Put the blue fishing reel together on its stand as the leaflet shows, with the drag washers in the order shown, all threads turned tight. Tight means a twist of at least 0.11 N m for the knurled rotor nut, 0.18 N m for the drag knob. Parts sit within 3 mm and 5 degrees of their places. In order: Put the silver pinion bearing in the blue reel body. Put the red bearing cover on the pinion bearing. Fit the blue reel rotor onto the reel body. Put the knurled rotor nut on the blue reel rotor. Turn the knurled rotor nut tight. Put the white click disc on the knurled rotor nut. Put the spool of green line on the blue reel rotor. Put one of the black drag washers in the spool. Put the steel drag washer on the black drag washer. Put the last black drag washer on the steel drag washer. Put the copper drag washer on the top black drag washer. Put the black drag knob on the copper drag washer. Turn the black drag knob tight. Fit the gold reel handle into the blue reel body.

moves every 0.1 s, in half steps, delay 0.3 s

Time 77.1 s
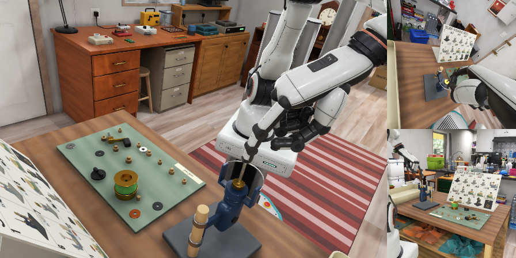C532 R558566352513599499401513506000t546611634i541656672m508557591r486553584l469553578e584499461

R504504501
R504504501
R506506502
hold
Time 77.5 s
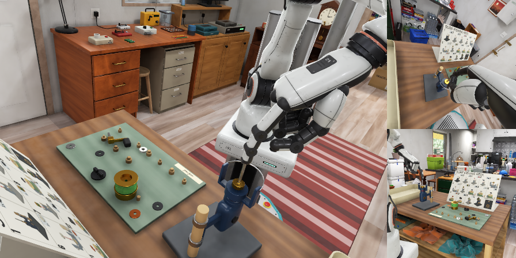C532 R558566352513599499401513506000t546611634i541656672m508557591r486553584l469553578e584499462

R502500501
R502500501i500499501
hold
Ri500499500
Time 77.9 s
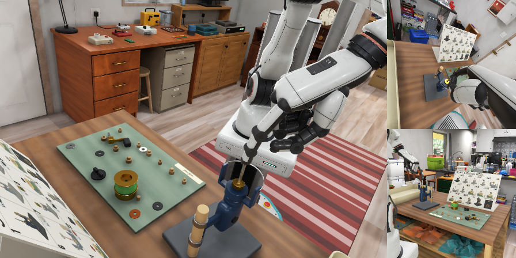C532 R558567352513599499401513506000t546611634i541657672m508557591r486553584l469553578e584498462

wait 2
R518496495501500498500
R529494485
R527518485
R520548489
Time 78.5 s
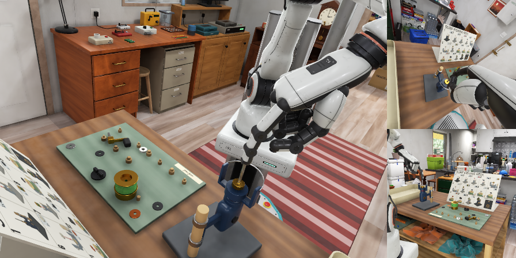C532 R558567352513599499401513506000t546611634i541656672m508557591r486553584l469553578e584499461

R512562495501500498500
R506560500
R503548503
R501534502
